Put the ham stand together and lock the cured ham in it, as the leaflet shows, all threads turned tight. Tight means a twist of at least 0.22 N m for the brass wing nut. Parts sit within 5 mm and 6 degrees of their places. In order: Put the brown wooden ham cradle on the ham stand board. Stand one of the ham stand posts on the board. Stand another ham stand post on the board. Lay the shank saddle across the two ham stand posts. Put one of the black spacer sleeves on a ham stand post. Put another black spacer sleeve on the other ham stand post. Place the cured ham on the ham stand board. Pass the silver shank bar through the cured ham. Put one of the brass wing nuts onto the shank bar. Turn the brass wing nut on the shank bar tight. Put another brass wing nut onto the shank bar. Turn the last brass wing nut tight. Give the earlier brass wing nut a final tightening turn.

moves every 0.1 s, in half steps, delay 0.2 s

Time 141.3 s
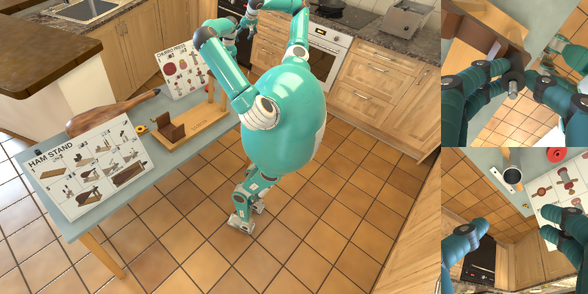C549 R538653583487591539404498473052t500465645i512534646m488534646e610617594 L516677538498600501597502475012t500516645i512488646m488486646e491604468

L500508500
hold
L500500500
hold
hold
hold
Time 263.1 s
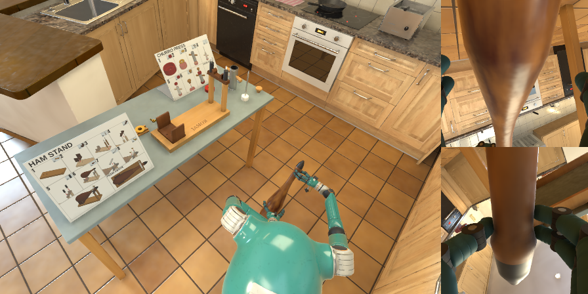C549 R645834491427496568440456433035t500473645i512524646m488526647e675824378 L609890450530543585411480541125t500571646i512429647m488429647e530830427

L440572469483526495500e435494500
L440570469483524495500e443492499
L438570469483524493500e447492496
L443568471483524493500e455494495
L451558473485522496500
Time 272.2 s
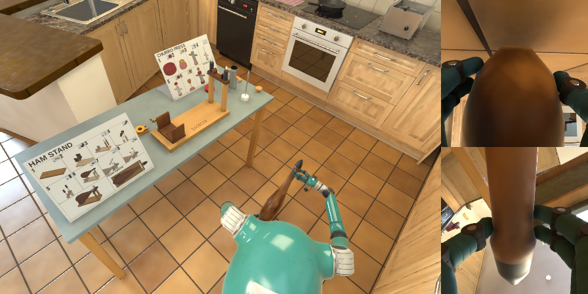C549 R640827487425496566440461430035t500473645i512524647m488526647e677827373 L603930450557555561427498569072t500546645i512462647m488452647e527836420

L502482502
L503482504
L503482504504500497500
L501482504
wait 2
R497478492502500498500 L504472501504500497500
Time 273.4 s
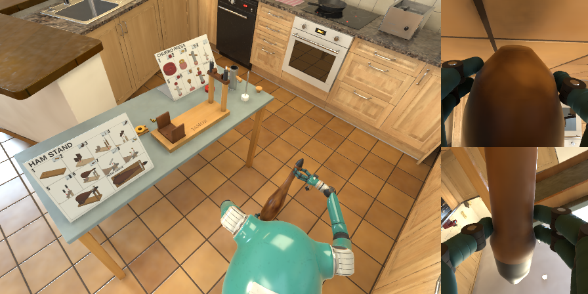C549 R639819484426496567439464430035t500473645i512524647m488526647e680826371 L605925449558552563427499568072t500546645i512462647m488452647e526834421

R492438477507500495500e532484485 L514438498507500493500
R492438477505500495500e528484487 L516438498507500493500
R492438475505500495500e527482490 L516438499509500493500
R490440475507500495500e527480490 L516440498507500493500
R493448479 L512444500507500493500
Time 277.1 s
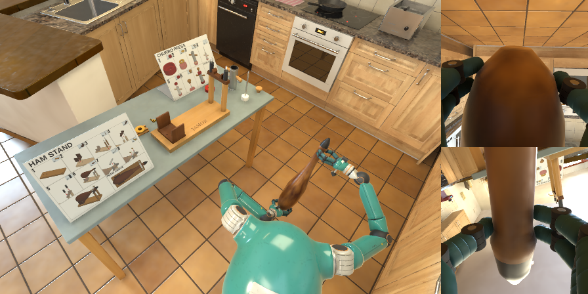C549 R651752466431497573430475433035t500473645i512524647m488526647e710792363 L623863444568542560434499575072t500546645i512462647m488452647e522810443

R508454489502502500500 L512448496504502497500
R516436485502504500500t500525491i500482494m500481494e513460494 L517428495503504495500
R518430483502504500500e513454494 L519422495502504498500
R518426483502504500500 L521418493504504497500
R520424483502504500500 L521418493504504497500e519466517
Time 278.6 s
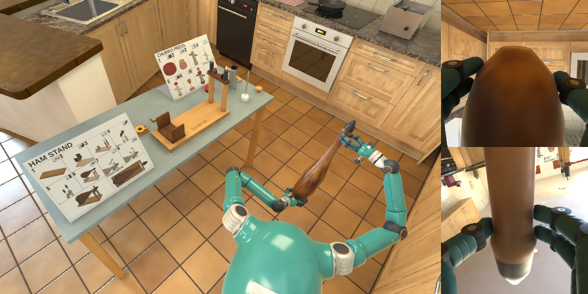C549 R664711459438498578424477439035t500473645i512524647m488526647e714766363 L636822440573540555440499580072t500546645i512462647m488452647e532790452

hold
hold
hold
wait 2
R495488493
hold
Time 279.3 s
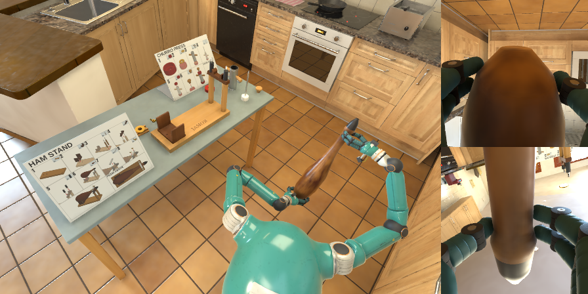C549 R665708458438497579424477439035t500473645i512524647m488526647e714765363 L637820440573541554441499581072t500546645i512462647m488452647e533788452

R497488494
hold
hold
L500480498
R497484494e497496507 L500476498e496498499
R497476494e492494513 L499470496e491502495
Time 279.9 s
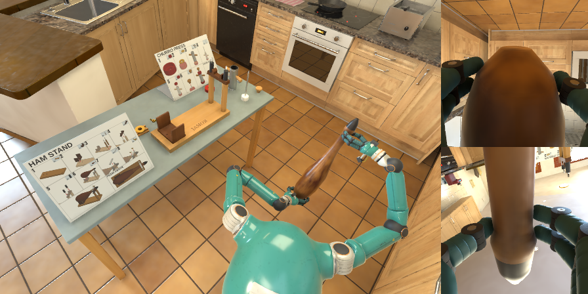C549 R665708458438497579424477439035t500473645i512524647m488526647e714765363 L637820440573541554441499581072t500546645i512462647m488452647e533788452

R497470492e490490516 L499462496e491500491
R497462492e488484514 L499454496e491492491
R497456494e488474514 L498448498e488482490
R495448493502500500500e486466512 L497442496e488474488
R494442491e485460510 L499436496e490466487
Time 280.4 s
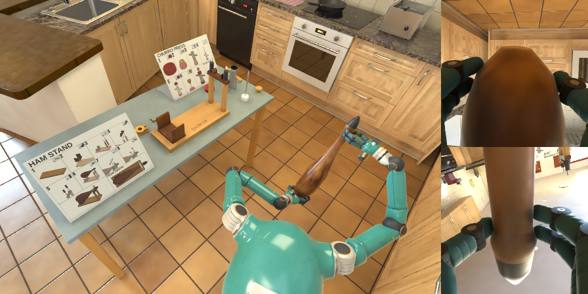C549 R665704458438497579424477439035t500473645i512524647m488526647e712763365 L637815440573541554441499581072t500546645i512462647m488452647e531789450

R496436490e485454508 L499430496e490462487
R499434492e483452509 L498428498e490460487
R497438492e485452506 L498432498503500495500e490458487
R497446494e486456502 L498438498e490458487
R497452494e488458500 L497444496e490458487
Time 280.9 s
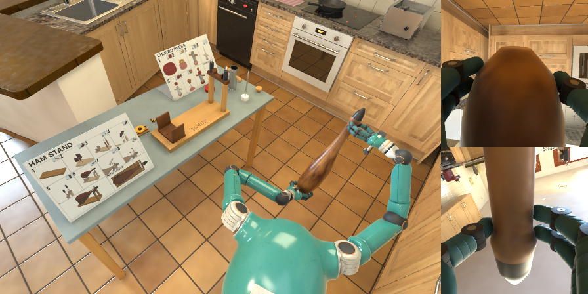C549 R664689457438497579424478439035t500473645i512524647m488526647e707750368 L637801440573540555441499581072t500546645i512462647m488452647e528779446

R497450494e488458500 L498442498e492458487
R495450493e488458500 L498442498e492458487
R497448492e488456500 L498442498e492456487
R497452494e490458498 L497444496e492456487
R497452494e490458498 L498444498e492458487
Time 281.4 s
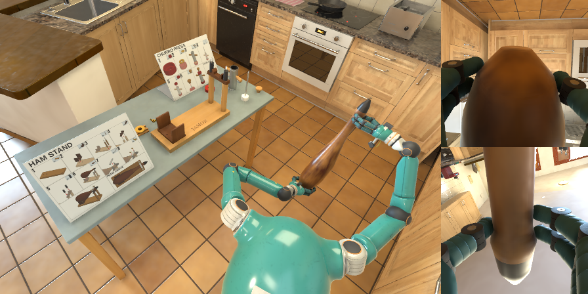C549 R664677457438497579424478439035t500473645i512524647m488526647e704739368 L637789440574540555441498581072t500546645i512462647m488452647e526768442

R497454494e490458498 L498446498e492458487
R497450494e488456500 L498442498e492456489
R497450494e488456500 L498442498e492456489
R497450494e490456498 L497442496e494458489
R497452494e490456498 L497444496e494458489
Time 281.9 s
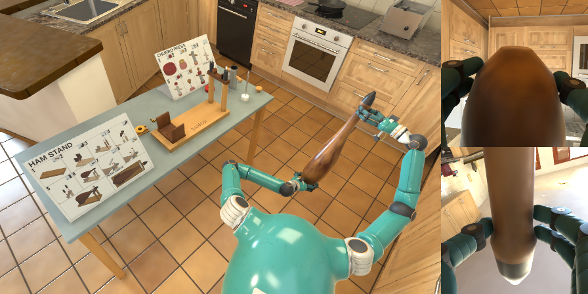C549 R664666457438497579424478440035t500473645i512524647m488526647e701727367 L637778440574540555441498581072t500546645i512462647m488452647e525757438

R497452494502500502500e490458500 L498444498e493458491
R497452494e490458500 L498444500e494458491
R497448494e488454502 L498440498e494456491
R497448494e490452502 L497440496e494456491
R497448494e490452502 L495440497e495456493
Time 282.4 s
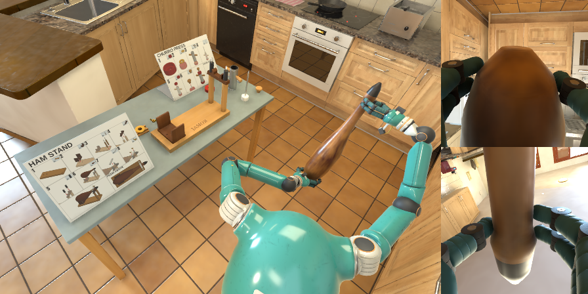C549 R664656457438497579424478439035t500473645i512524647m488526647e699716366 L637768440574540555441498581072t500546645i512462647m488452647e523747435

R497450494e490454502 L495444497e495458495
R497450494e490456502 L498442498e495460495
R497452494e490456502 L498444498e497460494
R497452494e490456502 L497444496e495460495
R497448494e490454502 L498442498e497458494
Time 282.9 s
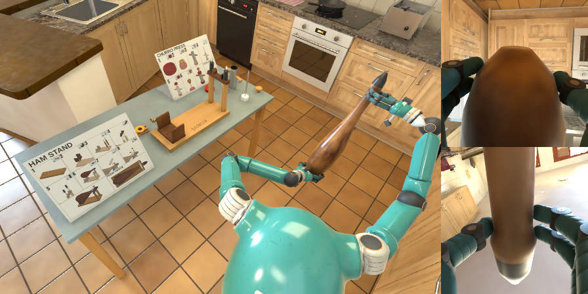C549 R664645457439497579424478439035t500473645i512524647m488526647e697705366 L637757440574540555441498581072t500546645i512462647m488452647e522736433

R497446492e490452504 L498440498e497458494
R495446493e490452502 L496440499e495458495
R495448495e490452502 L495440497e495456495
R497444494e490450502 L497436496e497454494
R497442492e490448502 L497436496e497454494
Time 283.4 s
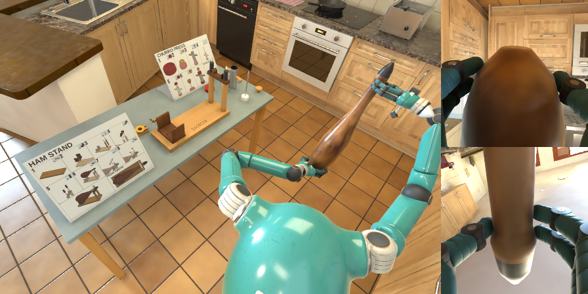C549 R664635457439497579424478439035t500473645i512524647m488526647e695696366 L637747440574540555441498581072t500546645i512462647m488452647e522728431

R496444490e490448502 L497436496e497454494
R497448492e490450500 L495440497e495456495
R495450495e490452500 L495442497e495456493
R495446493e488450500 L498440498e495454493
R497444492e488448500 L497438496e496454490
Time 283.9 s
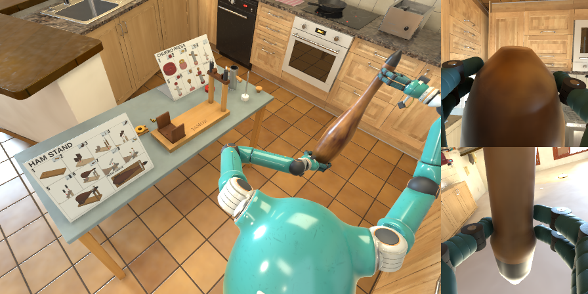C549 R665622457439497579424478440035t500473645i512524647m488526647e693683366 L637734440574540555441498581072t500546645i512462647m488452647e521717429

R497446492e488448498 L497440494e494454489
R495454493e487452496 L495446495e494456487
R497460494e487456494 L495452497e491458483
R497468496e487462494 L495460497e491464483
R497476496e490476498 L495470497e496482485
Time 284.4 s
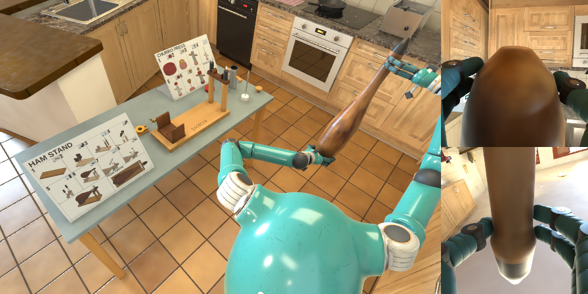C549 R664611457439497579424478439035t500473645i512524647m488526647e690671365 L637723440574540555441498581072t500546645i512462647m488452647e520705426

R497486496e490488502 L495478495500500498500e496496488
R497492496498500500500e492496503 L495484497e499502494
R497488494 L497480496e500498500
Le500498502
hold
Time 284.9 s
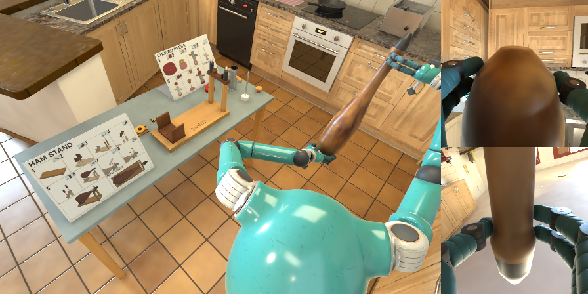C549 R665609458439497579424477440035t500473645i512524647m488526647e687666364 L637720440574540555441499581072t500546645i512462647m488452647e519702422

hold
hold
B501499503
B502496510
B505493519
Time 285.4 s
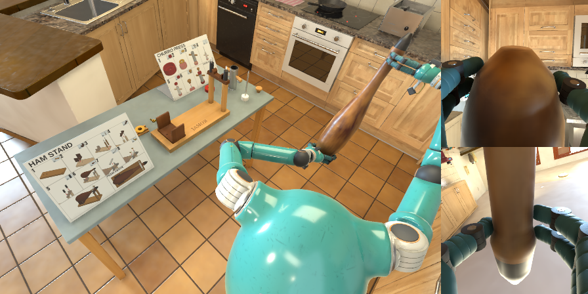C549 R665608458439498579423477440035t500473645i512524647m488526647e687666364 L637720440574540554441499581072t500546645i512462647m488452647e520702422

B507491528
B509488536
B511485543
B513482550
B515481557
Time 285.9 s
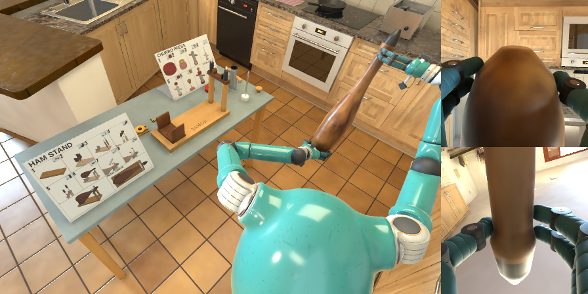C549 R655608469431498572430477433035t500473645i512524647m488526647e687666380 L630720448568540562433499574072t500546645i512462647m488452647e514702417

B516479563
B517477567
B519476571
B520475576
B521474578
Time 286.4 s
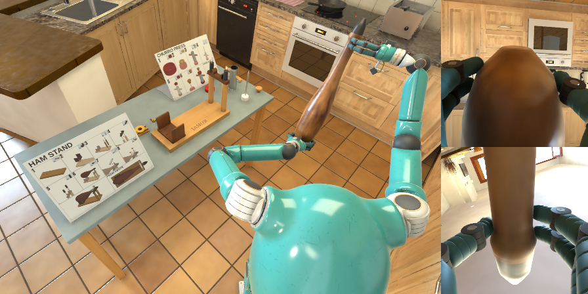C549 R633609487418498557445477420035t500473645i512524647m488526647e683666405 L612720462554540574419499559072t500546645i512462647m488452647e506702408

B521473581
B521473581
B522473581
B521473579
B520474578
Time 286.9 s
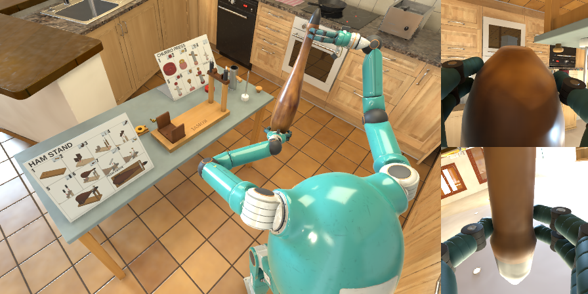C549 R595608505404498529472477407035t500473645i512524647m488526647e667666441 L583720474529540587405499532072t500546645i512462647m488452647e497702392

B520475575
B519476573
B518477567
B516479561
B514481556
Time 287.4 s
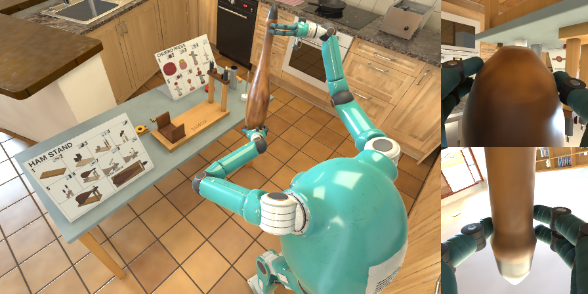C549 R551608511400498498503477403035t500473645i512524647m488526647e637666475 L549720478500540592400499501072t500546645i512462647m488452647e494702371

L501480494502500500500 B512483550
B511486542
B509488534
B507491526
B504494518
